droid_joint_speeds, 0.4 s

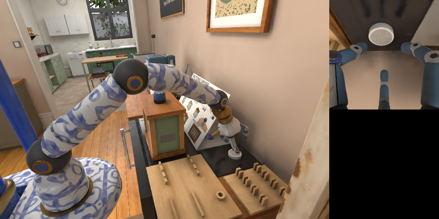R joints 5 47 12 75 -16 33 -46, 736 30 67, 45 2 -89, 45 86 24, 70, tips 0 -43 146, 37 22 146, -37 22 146. Torso joints 537. Base. Camera 303 -471 539, 21 87 -44, 96 -27 -6

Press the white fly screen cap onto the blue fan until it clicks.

[-0.05, 0.56, 0.07, -1.07, 0.09, 1.13, -0.20, 0.51, 0.000, 0.000, 0.000, 0.000, 0.000, 0.000, 0.000, 0.000, 0.000, 0.000, 0.000, 0.000, 0.000]
